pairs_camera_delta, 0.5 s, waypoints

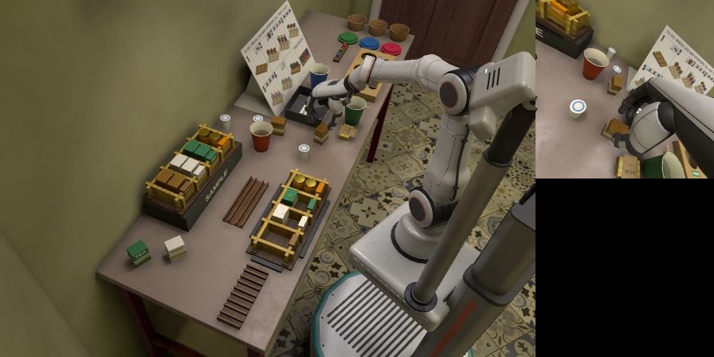R 196 -204 1644, -2 67 74, -80 -46 40, 45, tips 21 33 176, 34 100 178, 9 100 178, -14 57 93, -30 56 85. Base. Camera 1188, 1 -67 -75

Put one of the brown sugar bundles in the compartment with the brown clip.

position x=+5 y=-8 z=+8 rotation rx=+0.4 ry=+0.4 rz=+0.3 grip=-1 thumb thumb_x=+0 thumb_y=+0 thumb_z=+0 index index_x=+0 index_y=+0 index_z=+0 middle middle_x=+0 middle_y=+0 middle_z=+0 ring ring_x=+0 ring_y=+0 ring_z=-1 little little_x=+0 little_y=+0 little_z=-1 | base forward=+0 left=+0 turn_left=+0.0
